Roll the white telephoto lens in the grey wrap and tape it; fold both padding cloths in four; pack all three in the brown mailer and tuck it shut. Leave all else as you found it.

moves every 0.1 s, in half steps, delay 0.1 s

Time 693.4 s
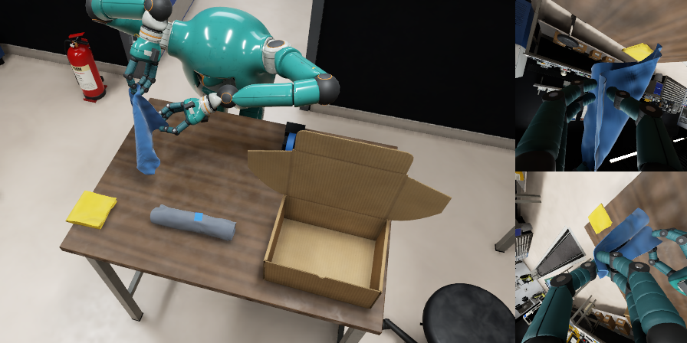C554 R411703473465582454561557555000t500495645i512501645m488505648e377683542 L422746479409537485525522406014t500516646i512486647m488484647e550719491

Li500506500m500506500
Lt500494500i500506500m500506500
Lt500494500i500506500m500506500
Lt500494500i500506500m500506500
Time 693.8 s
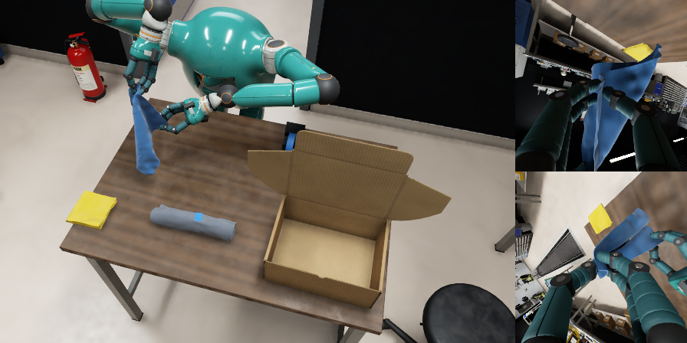C554 R411703473465582454561557555000t500495645i512501645m488505648e377683542 L422746479409537485525522406001t500510646i512493647m488491647e550719491

Lt500494499m500507499
Lt500493497i500507497m500506497
Lt500483491i500515492m500514493
Lt500474485i500523488m500521489
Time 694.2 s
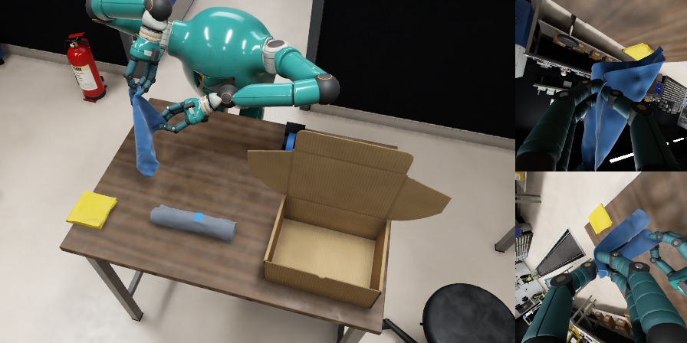C554 R411703473465582454561557555000t500495645i512501645m488505648e377683542 L422746479409537485525522406000t500508647i512495649m488495648e550719491

Lt500472482i500525486m500523487
Lt500473483m500522488
Li500523487
hold
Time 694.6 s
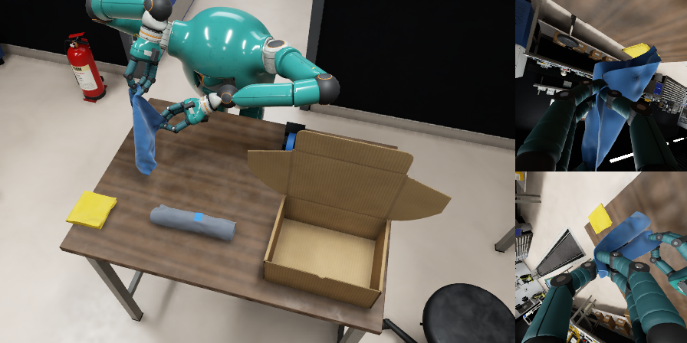C554 R411703473465582454561557555000t500495645i512501645m488505648e377683542 L422746479409537485525522406000t500505645i512497647m488497647e550719491

hold
hold
hold
hold
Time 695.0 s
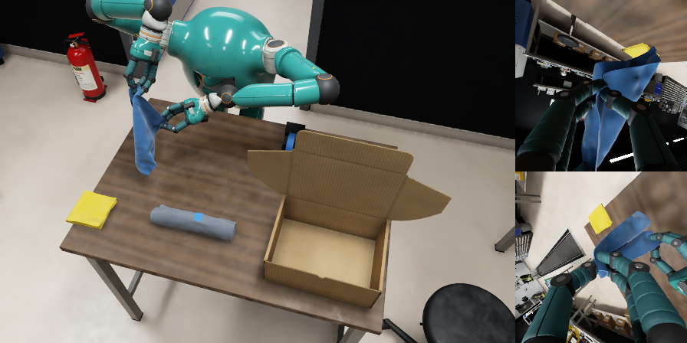C554 R411703473465582454561557555000t500495645i512501645m488505648e377683542 L422746479409537485525522406000t500505645i512497647m488497647e550719491

hold
hold
hold
R496500503 L500498500501500498500
R491500504501498498500 L500496500500502496500
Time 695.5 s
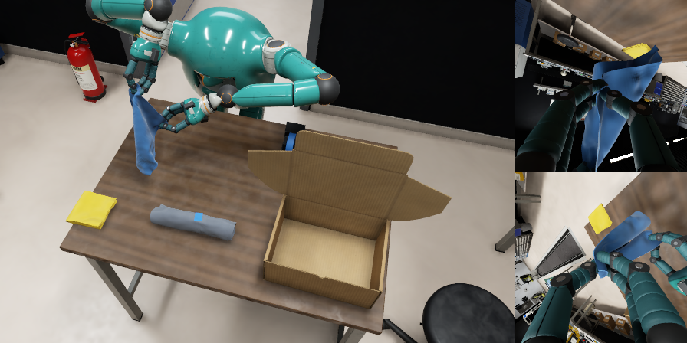C554 R411703473465582454561557555000t500495645i512501645m488505648e377683542 L422746479409537485525522406000t500505645i512497647m488497647e550719491

R486502506503494499500 L500496500498504490500
R482504509503492499500 L500496500497504487500e490472506
R477504510505492498500 L500494500498504486500
R471504512505492498500 L501490498498506483500
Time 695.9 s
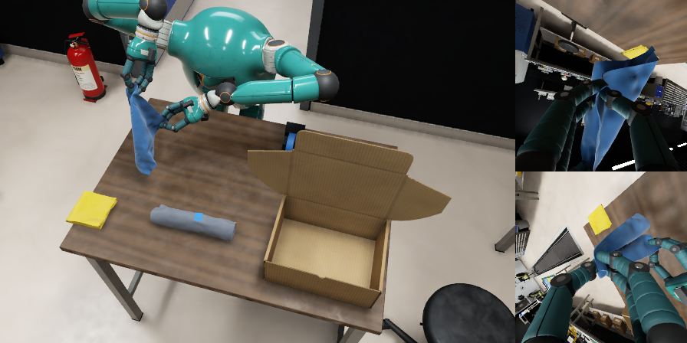C554 R409703474467582454559556558000t500495645i512501645m488505648e374684543 L422745479411543486524520405000t500505645i512497647m488497647e549715492

R468506515505490498500 L500488500496508478500
R465508516508488497500 L500488500497508476500
R462510517508486497500 L497488501497508476500
R464512517508486497500 L498488499495508475500
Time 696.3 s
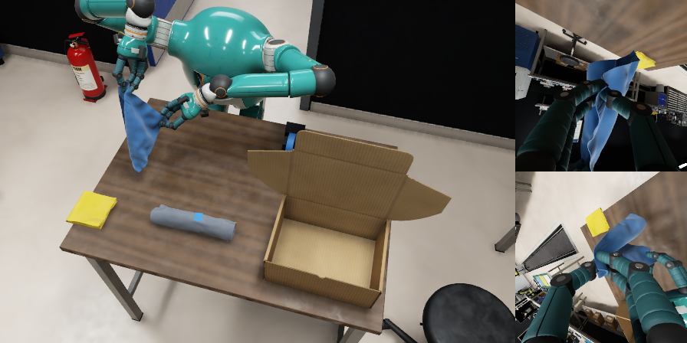C554 R402705477472585455555552565000t500495645i512501645m488505648e366686546 L422743479418556489522514403000t500505645i512498647m488497647e545711492

R464512517508488497500 L498486499495510475500
R467512517508488497500 L499486502497508476500
R467512517508486497500 L499486502495508475500
R467514517508486497500 L497486501495508475500
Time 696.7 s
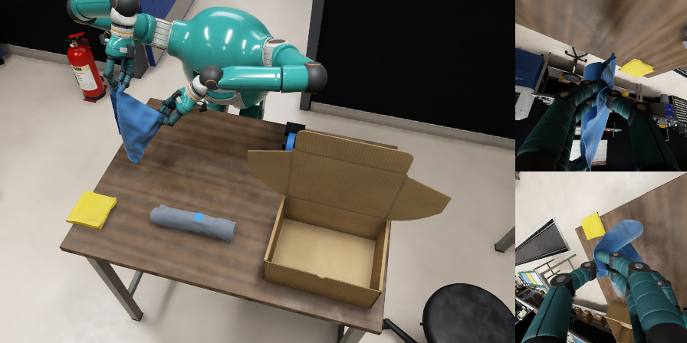C554 R394707481478588458549548573000t500495645i512501645m488505648e358689550 L422740480428569493517508402000t500505645i512498647m488497647e538707492

R469514516508488497500 L497486501495510475500
R470516514507490499500 L497488501492510476500
R470516514509490500500e478508520 L496486503489510478500
R471516517509492500500e481508519 L495488504489510478500
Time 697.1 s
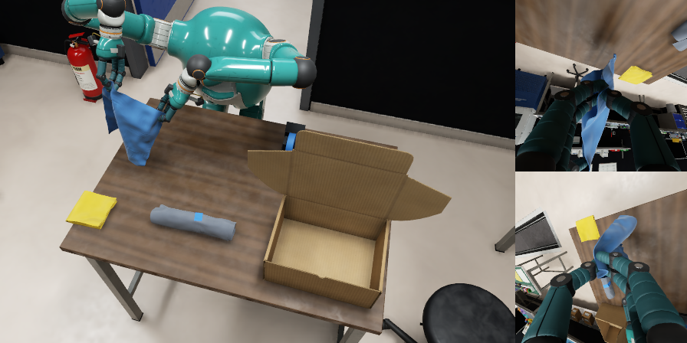C554 R389710484482590460543543579000t500495645i512501645m488505649e352693554 L422738480440580494512502401000t500505645i512499646m488497647e529703492

R473518518508492502500 L494486504489510478500
R472522515508490502500 L492488503489510478500e457472514
R473522513509490500500 L489488503487510477500
R475524514509492500500 L488488505486510479500
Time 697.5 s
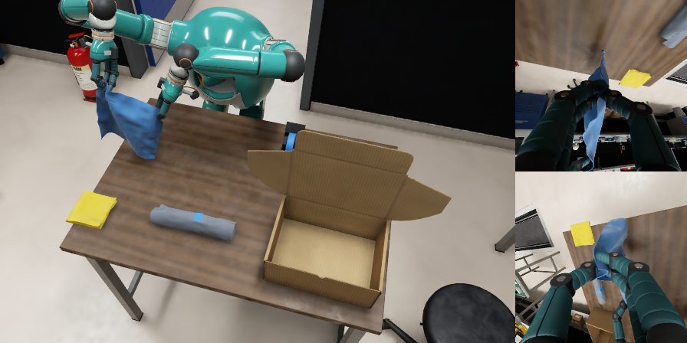C554 R382715488484592465537538585000t500495645i512501645m488505649e347695557 L421735481455589491503491400000t500505645i512499646m488497647e521698494

R474526516508492502500 L488488505488510480500i500520489
R474526516508492502500 L487486503489510478500
R477528515509490500500 L487486504489512478500
R477528513509492500500 L486488506489512478500
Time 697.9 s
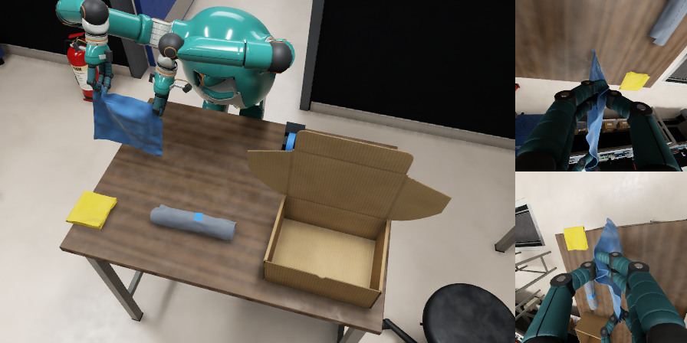C554 R376720491485594470531533589000t500495645i512501645m488505648e343699560 L419733482469594485493482402000t500504645i512500646m488497647e510693497

R480526512506492501500 L486488506489510481500
R483522511506492501500 L486490506490508484500
R486518509506494501500 L488492505491506486500e464502509
R489516508504496500500 L491494504492506489500e471508503
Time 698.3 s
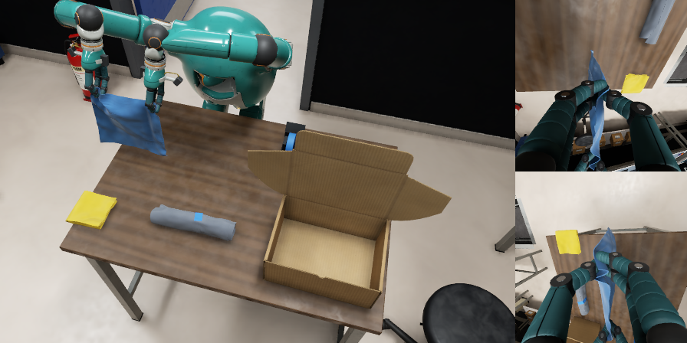C554 R372726494487596474525528593000t500495645i512500645m488505648e340702563 L416730483481596480483477404000t500504645i512500646m488497647e500690501

R491514504 L495496502496504491500
R494510504502498501500 L497494501496502494500
R496504503502498501500 L497496501
hold
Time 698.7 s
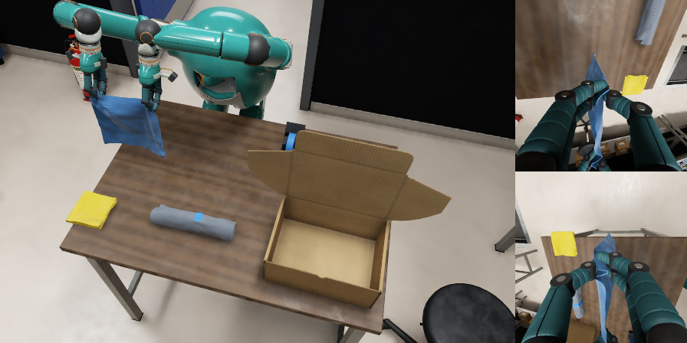C554 R370729495487596476523526594000t500495645i512500645m488505648e338703564 L415729483487596477478474406000t500504645i512500646m488497647e495691503

hold
hold
hold
hold
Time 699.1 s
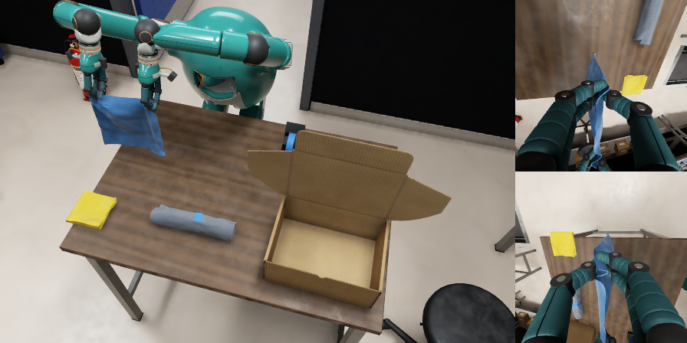C554 R369729495487596477522526594000t500495645i512500645m488505648e338704564 L415729483487596476478474406000t500504645i512500646m488497647e495691503

hold
hold
hold
hold
hold
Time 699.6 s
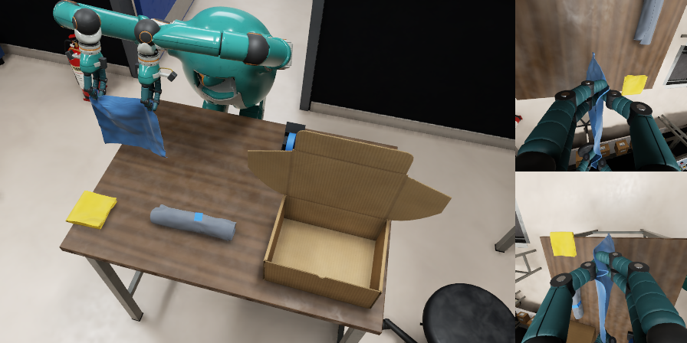C554 R369729495487596477522526594000t500495645i512500645m488505648e338704564 L415729483487596476478474406000t500504645i512500646m488497647e495691503

hold
R500504500 L500506500
R498510499501500498500 L500510500503502499500
R496516500504500497500 L498516499
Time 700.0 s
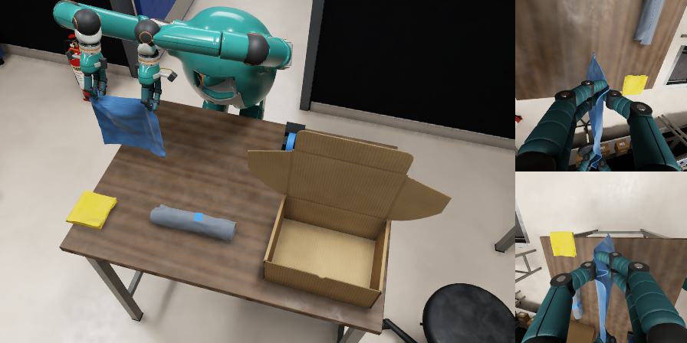C554 R369730495487596477522526594000t500495645i512500645m488505648e338704564 L415730483487596477478474406000t500504645i512500646m488497647e495691503

R494522499504500497500 L496520498503500499500
R493526496504500497500 L497526496505500498500
R491530495505500498500 L498530495505500498500
R491532491505500498500 L497532489505500498500
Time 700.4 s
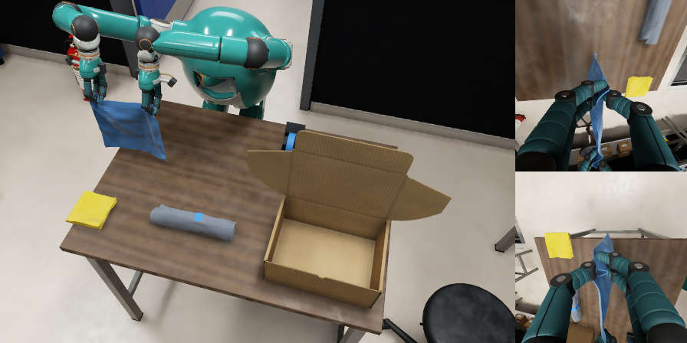C554 R368734495489597479523523595000t500495645i512500645m488505648e337705564 L414734483488597480477478405000t500504645i512500646m488497647e494693501

R491534486504500497500 L494534486
R493534478504500497500 L493534478503500499500
R491534473 L493532474503502499500
R492530467502500501500e507502481 L492530467503500499500
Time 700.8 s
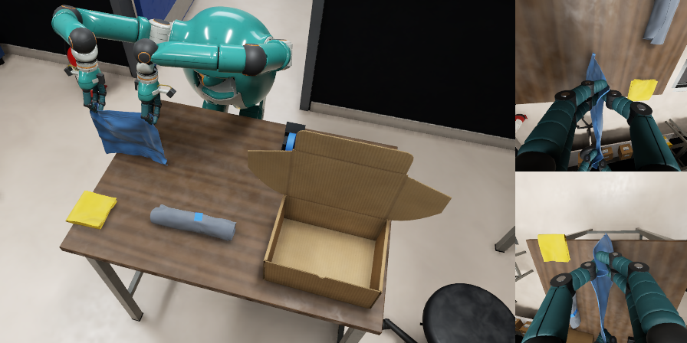C554 R367742491491598483523519595000t500495645i512500645m488505648e337708563 L413742479488598483477480405000t500504645i512500646m488497647e493697498

R492530467502500501500 L493530465503500499500
R493528465 L492530467
R492530467501500498500 L491530469
R491528469 L491530469
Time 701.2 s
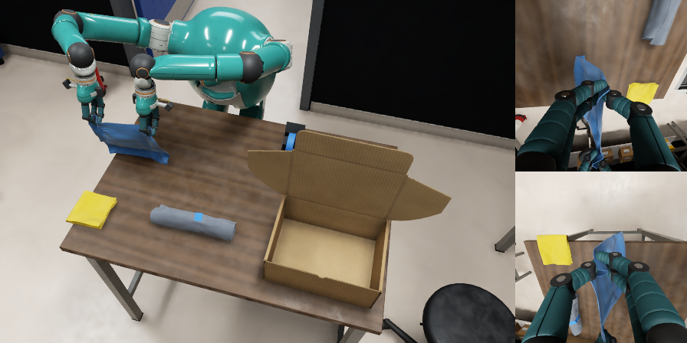C554 R365748484491598484523518596000t500495645i512500645m488505648e338709558 L412748472489598484477482404000t500504645i512500646m488497647e491702496

R491528469499500502500 L491528469
R491528469497500501500 L491526469497500501500
R491528469497500501500 L491528469
R491528469497500501500 L491528469497500501500
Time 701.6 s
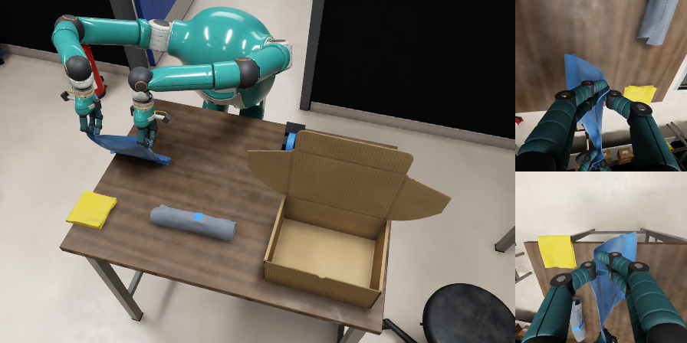C554 R363754477491598483524519595000t500495645i512500645m488505648e339711554 L410754465489598483477481405000t500504645i512500646m488497647e488707495

R491528469497500501500 L492526467
R492526467496500500500 L492526467496500500500
R490526468495500502500 L491526469
R491526469495500502500 L490526468495500502500
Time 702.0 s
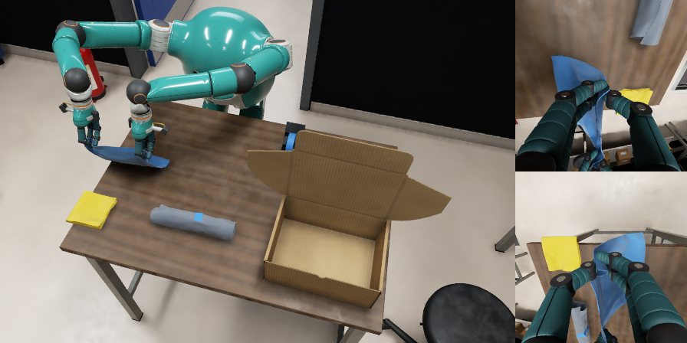C554 R361760470490598481524521595000t500495645i512500645m488505648e340714550 L408760458488598481477479405000t500504645i512500646m488497647e485711494

R492526467495500502500 L491526466495500502500
R491524466495500502500 L491524466495500502500
R491524466495500502500e508506484 L491524466495500502500
R491524466495498502500e508508484 L491524466495500502500
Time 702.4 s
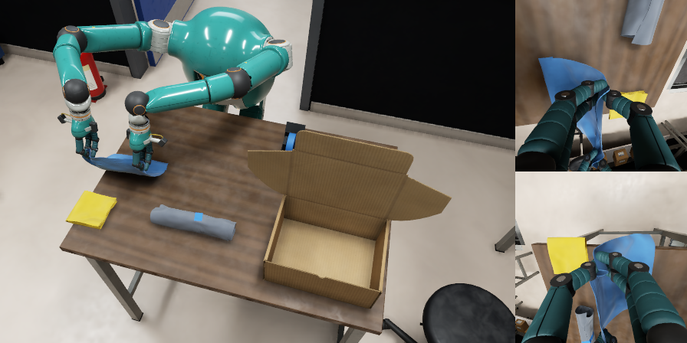C554 R359766462489597478523524594000t500495645i512500645m488505648e342717546 L406765450487597478477476406000t500504645i512500646m488497647e481716494

R491522464493498501500e509508482 L491522464493500501500
R491522464493500501500 L491524464493500501500
R490518463492500503500 L490518463492500503500
R492518467492500503500 L490516468492498503500
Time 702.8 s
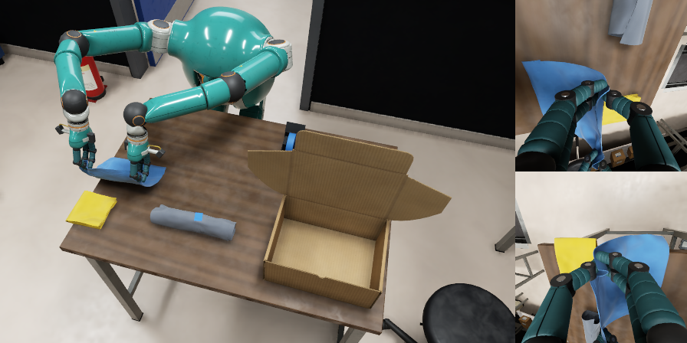C554 R358770456489596474523528593000t500495645i512500645m488505648e344718542 L404770443487596474477472407000t500504645i512500646m488497647e477721494

R492514471492500503500 L492514471492498503500
R494510477493500501500 L494512477493500501500
R494508481495500502500 L495508479495500502500
R495506484 L494506486
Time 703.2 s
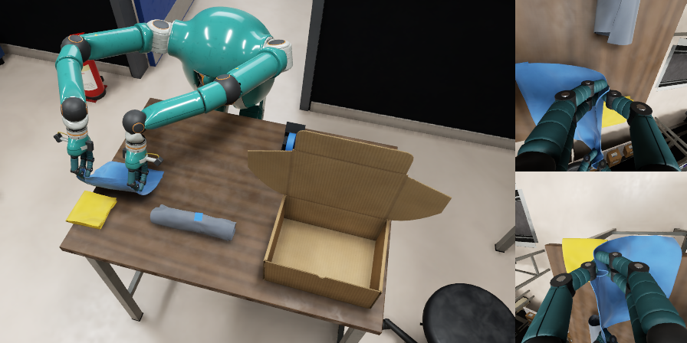C554 R356773449487594469522534592000t500495645i512501645m488505648e345721540 L403773437485594469479467408000t500504645i512500646m488496647e473724496

R497506489497500501500 L497504489497500501500
hold
L501502498
hold
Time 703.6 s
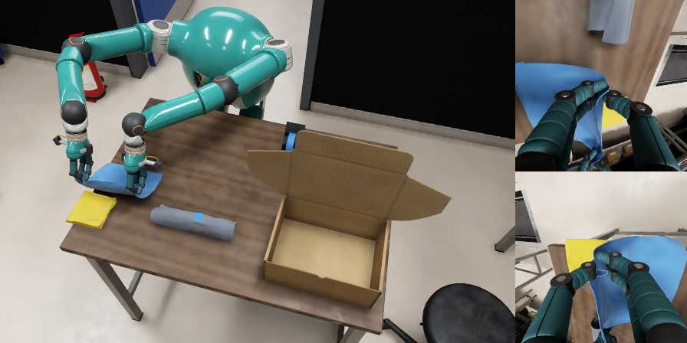C554 R355774447487593467522536591000t500495645i512501645m488505648e346722538 L402774434485593467479465409000t500504645i512500646m488496647e472726496

hold
hold
R502496505 L502496505
R503492511 L503492513
R506486519503500499500 L505486521503500499500
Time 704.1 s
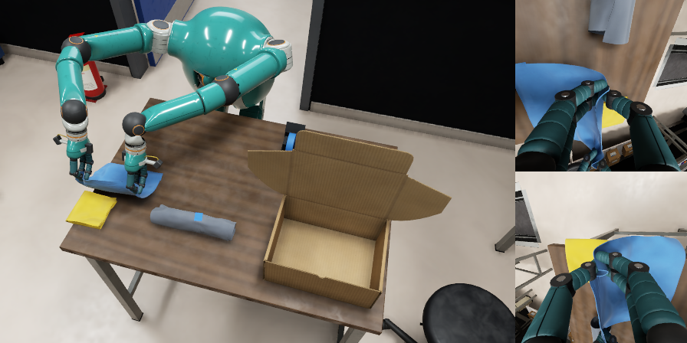C554 R355774447487593467522536591000t500495645i512501645m488505648e346721539 L402774435485593467479465409000t500504645i512500646m488496647e472726496

R505484525505500498500 L508482524505500498500
R508478533506500496500 L509478531505500498500
R510474537506500496500 L510474537505500498500
R511468544506500496500 L511468544507502499500
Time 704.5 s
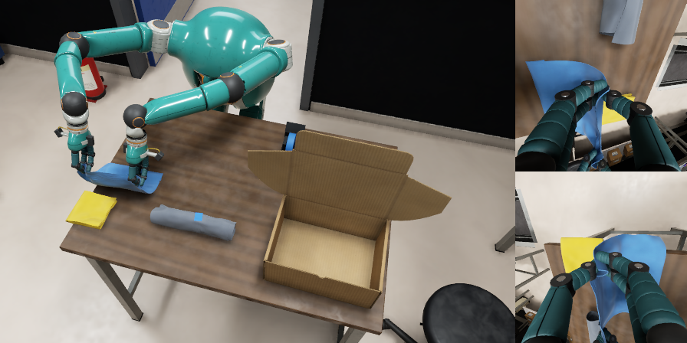C554 R357770453488595470522532592000t500495645i512501645m488505648e344719542 L403770441486594470479467408000t500504645i512500646m488496647e477721495

R512462547506500496500 L512462547507502499500
R512458547505500496500 L514458548506500496500
R511456544505500496500 L513454545506500496500
R509454543505500496500 L512454542505500498500
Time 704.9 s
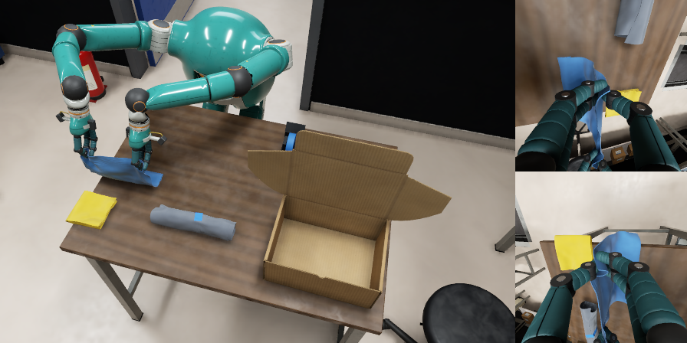C554 R360761463491596473523529593000t500495645i512500645m488505648e341716548 L406761451487596474478472407000t500504645i512500646m488496647e482714494

R509454543505500496500 L512452542504500500500
R511452544505500496500 L511454544505500498500
R511452544505500496500e496478525 L512452542
R511452544504500497500 L511452544503500499500
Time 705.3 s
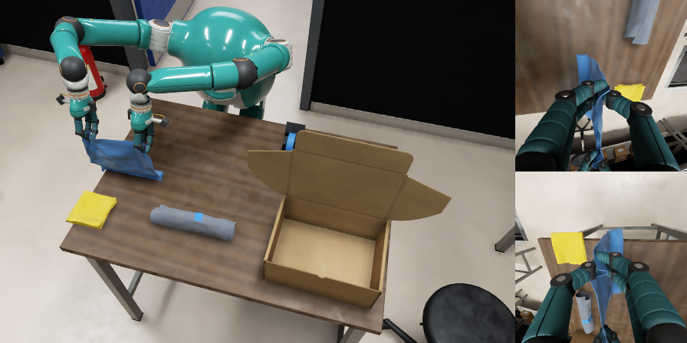C554 R362751473494597476524525594000t500495645i512500645m488505648e339713553 L409751461487597478478475406000t500504645i512500646m488496647e486707495

R513452545 L511452544503502499500
R513454545502500496500 L513454545
R513458545 L512458547503500499500
R511466548504500497500 L513464549e518468514
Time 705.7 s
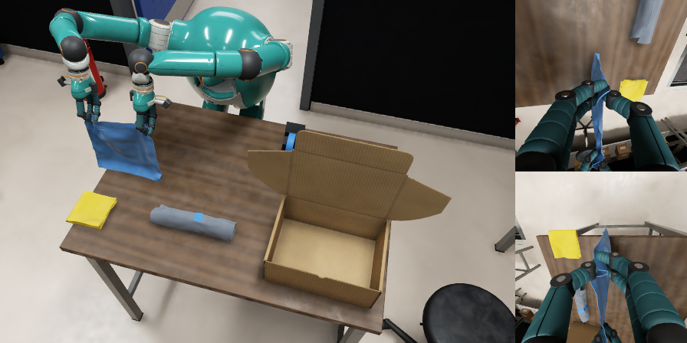C554 R365741483496597477525524594000t500495645i512500645m488505648e338709559 L411741471488597479477476406000t500504645i512500646m488496647e489701498

R512474551 L514476552503500499500e519472512
R512482551 L515482550503500499500
R512488547501500498500 L513488545503500499500
R511492539502500496500 L509492539503500499500
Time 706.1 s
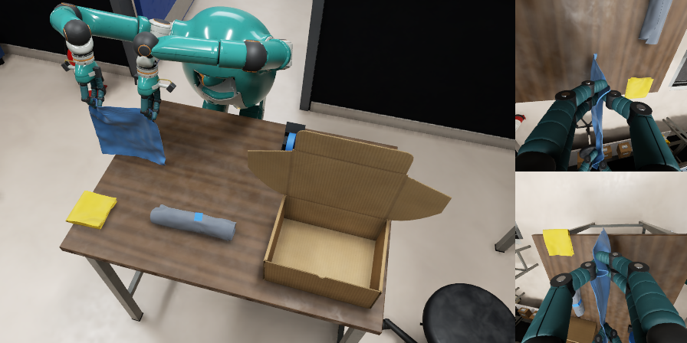C554 R367736494497597478525522594000t500495645i512500645m488505648e336707565 L414736482488597480477478405000t500504645i512500646m488496647e493695500

R509496534 L509494534
R507498526 L508496524
R504498518 L504498518
R503500508503500499500 L502500510
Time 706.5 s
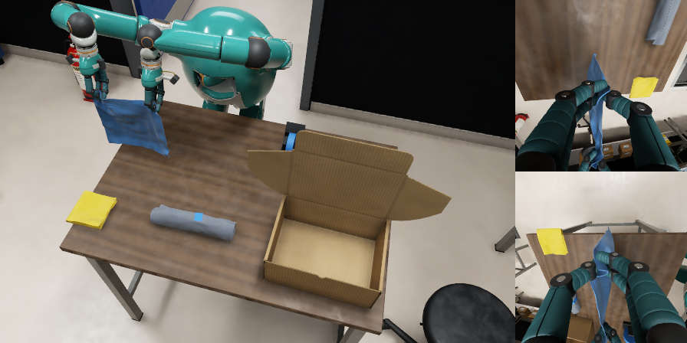C554 R369735500498598478525522594000t500495645i512500645m488505648e334708570 L416735488488597481477479405000t500504645i512500646m488496647e496693501

hold
hold
hold
hold
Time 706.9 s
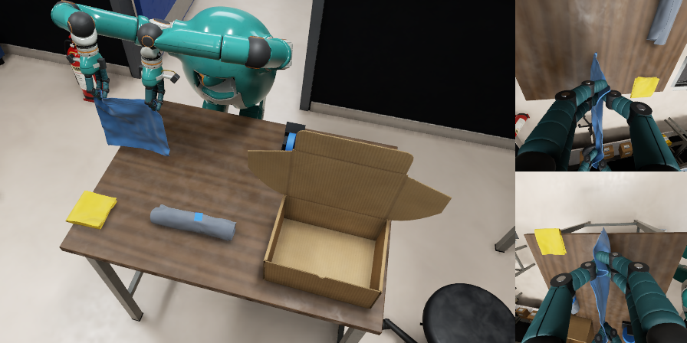C554 R369735501498598479525520595000t500495645i512500645m488505648e334708570 L416735489488598481477479405000t500504645i512500646m488496647e496693501

hold
hold
hold
hold
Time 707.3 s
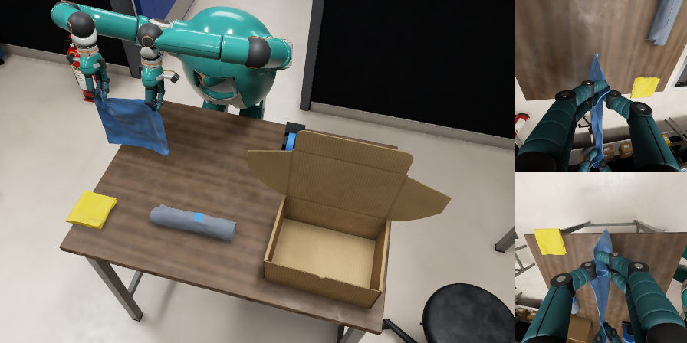C554 R369735501498598479525520595000t500495645i512500645m488505648e334708570 L416735489488598481477479405000t500504645i512500646m488496647e496693501

hold
hold
hold
hold
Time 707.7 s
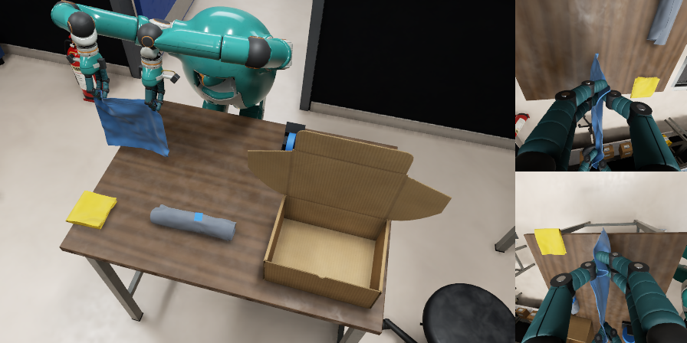C554 R369735501498598479525520595000t500495645i512500645m488505648e334708570 L416735489488598481477479405000t500504645i512500646m488496647e496693501

hold
hold
hold
hold
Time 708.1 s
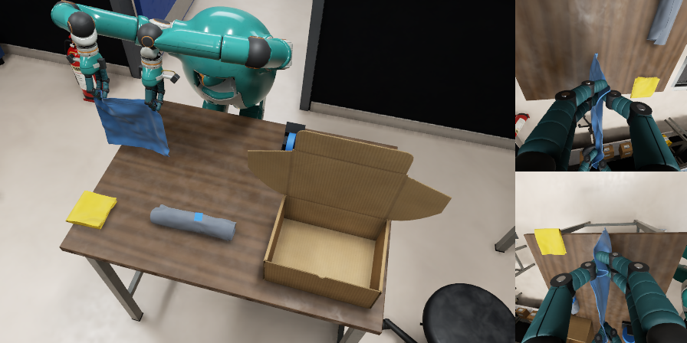C554 R369735501498598479525520595000t500495645i512500645m488505648e334708570 L416735489488598481477479405000t500504645i512500646m488496647e496693501

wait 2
R497504496 L499506497
R496508494 L499510493503500499500
R495514488501500498500 L496514487
R494516481503500499500 L494516481503500499500
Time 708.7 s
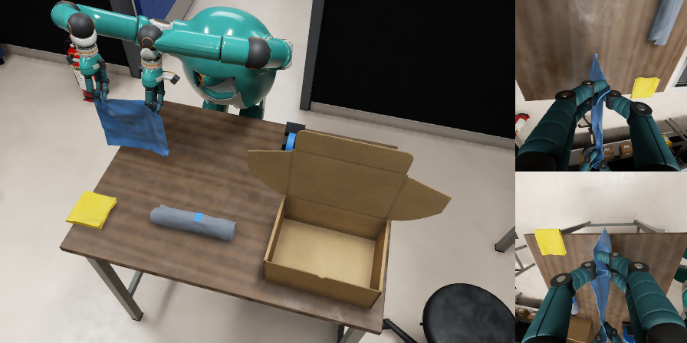C554 R369736501498598479525520595000t500495645i512500645m488505648e334708570 L416736489488598482477479405000t500504645i512500646m488496647e496693500

R491514473503500499500 L493514474503502499500
R491510466503500499500 L492510467503502499500
R490508459503500499500e514494469 L490508459503500499500
R487508451504500500500e517492466 L487508451503500499500
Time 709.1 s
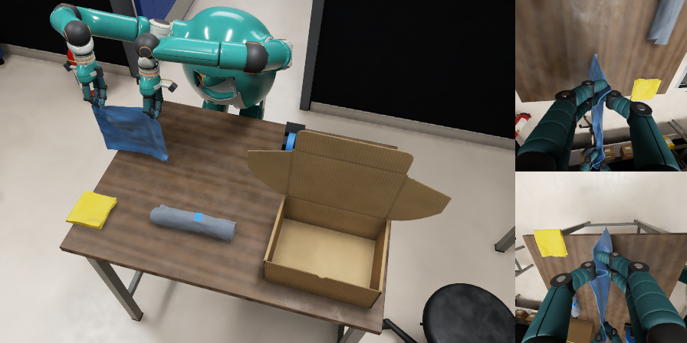C554 R368738496499598481525519595000t500495645i512500645m488505648e335709566 L415738484489598484476482405000t500504645i512501646m488496647e494696499

R486508448 L486510448503500499500
R488510449503500499500 L486510448503500499500
R487512451503500499500 L487512451503500499500
R486516452 L486514452503500499500
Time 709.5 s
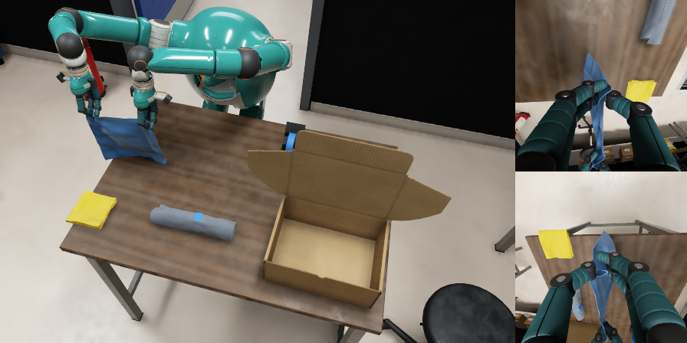C554 R365740486499599484525516595000t500495645i512500645m488505648e339708558 L412740473489598486476484404000t500504645i512501646m488496647e488701498

R488518458 L488516458
R491518466499500502500 L491518466
R493516474 L493518474497500501500
R497518480498500504500 L495516479
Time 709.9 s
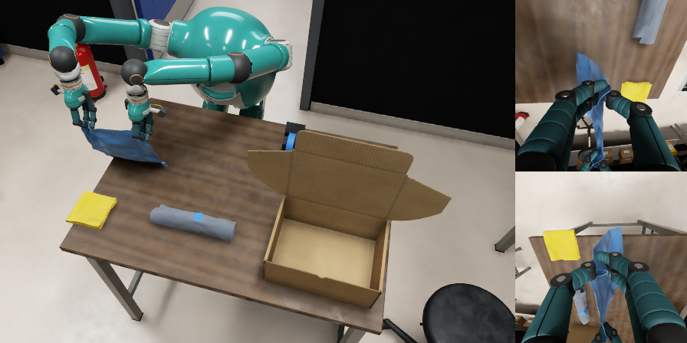C554 R362744475500599485525514596000t500495645i512500645m488505648e342709551 L409744463490599488476486404000t500504645i512501646m488496647e481706499

R497516485 L497514485
R497510489 L498512490
R498504495 L498506495
hold
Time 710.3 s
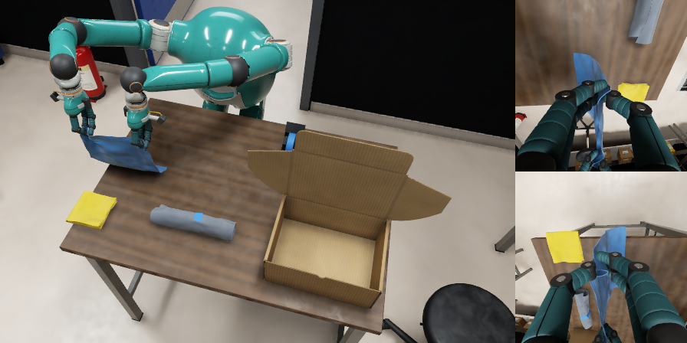C554 R361747472498599485525515596000t500495645i512500645m488505648e343710549 L408747460489599487476485404000t500504645i512500646m488496647e480708498

hold
hold
hold
hold
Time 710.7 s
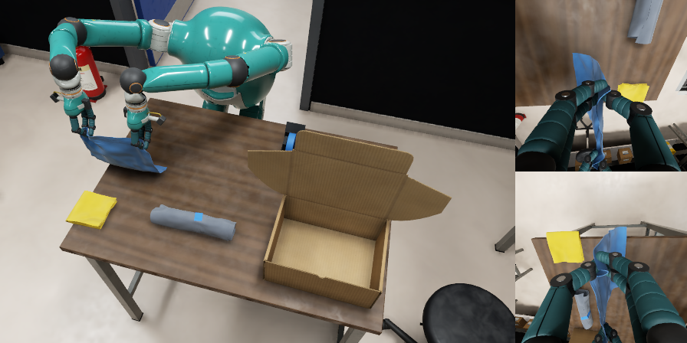C554 R361747471498599484525516596000t500495645i512500645m488505648e343710549 L408747459489599487476485404000t500504645i512500646m488496647e479708498

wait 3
R498506495 L500506496497500501500
R498514490497500501500 L498512490
R497522485496500503500 L495520484497500501500
R493526478496500503500 L492526480496500500500
R492532471496500503500 L493534474495500502500
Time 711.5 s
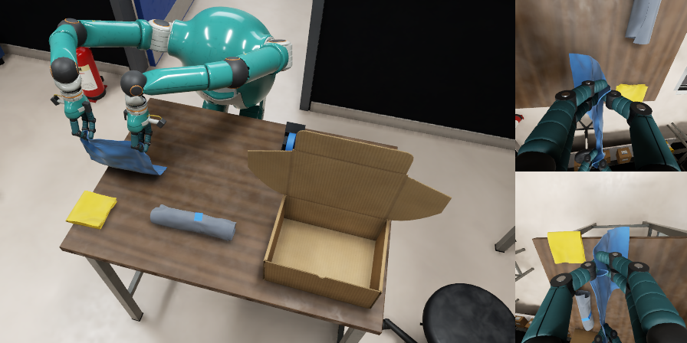C554 R361750469497599483525517595000t500495645i512500645m488505648e343711548 L408750457489598485477483404000t500504645i512500646m488496647e479709498

R491540469494500504500 L491540469495500502500
R492542467493500505500 L492542467493500501500
R492540467491498504500e503508490 L490542468492500503500
R492540467491498504500 L491542466491500504500
